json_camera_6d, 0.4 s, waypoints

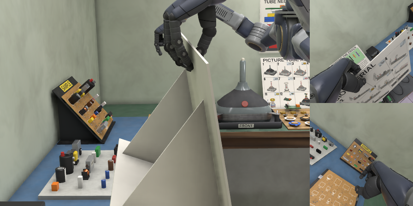R 40 -198 1767, 3 97 23, -100 2 6, 13, tips 15 27 125, 15 66 126, 6 44 75, -10 40 66, -21 39 60. L 60 -69 745, 7 95 31, 98 -1 -17, 0, tips 16 -40 123, 21 -53 125, 4 -50 124, -12 -48 121, -28 -50 109. Base. Camera 531, -3 -97 -22
{"right": {"position": [0.040, -0.198, 1.767], "rotation": [-0.053, 0.235, -0.971, -0.998, 0.017, 0.059], "gripper": 0.013, "thumb": [0.015, 0.027, 0.125], "index": [0.015, 0.066, 0.126], "middle": [0.006, 0.044, 0.075], "ring": [-0.010, 0.040, 0.066], "little": [-0.021, 0.039, 0.060]}, "left": {"position": [0.060, -0.069, 0.745], "rotation": [0.159, -0.316, 0.935, 0.985, -0.015, -0.172], "gripper": 0.000, "thumb": [0.016, -0.040, 0.123], "index": [0.021, -0.053, 0.125], "middle": [0.004, -0.050, 0.124], "ring": [-0.012, -0.048, 0.121], "little": [-0.028, -0.050, 0.109]}, "base": [0.000, 0.000, 0.000]}

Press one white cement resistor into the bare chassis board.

{"right": {"position": [0.041, -0.199, 1.766], "rotation": [-0.053, 0.233, -0.971, -0.998, 0.016, 0.059], "gripper": 0.012, "thumb": [0.015, 0.027, 0.125], "index": [0.015, 0.066, 0.126], "middle": [0.006, 0.044, 0.075], "ring": [-0.010, 0.040, 0.067], "little": [-0.021, 0.039, 0.060]}, "left": {"position": [0.098, -0.062, 0.662], "rotation": [0.078, -0.311, 0.947, 0.994, -0.045, -0.097], "gripper": 0.000, "thumb": [0.017, -0.074, 0.104], "index": [0.019, -0.029, 0.112], "middle": [0.005, -0.040, 0.118], "ring": [-0.012, -0.045, 0.120], "little": [-0.028, -0.050, 0.109]}, "base": [0.000, 0.000, 0.000]}
